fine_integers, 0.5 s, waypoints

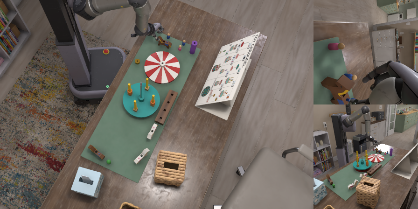R 431 -136 106, 46 -20 -87, 40 92 0, 24, tips 13 14 105, 13 65 105, 5 37 62, -8 34 55. Base. Camera 271 -1137 1671, 6 35 -93, 100 -8 4
43092,-13643,10567,5369,25714,-1471,2436,1284,1365,10459,1271,6465,10523,477,3656,6219,-829,3403,5537,0,0,0

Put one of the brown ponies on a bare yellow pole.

43109,-13444,7367,5375,25713,-1467,1263,1293,2183,10461,1291,5564,10527,474,3661,6233,-829,3392,5401,-2,7,-3
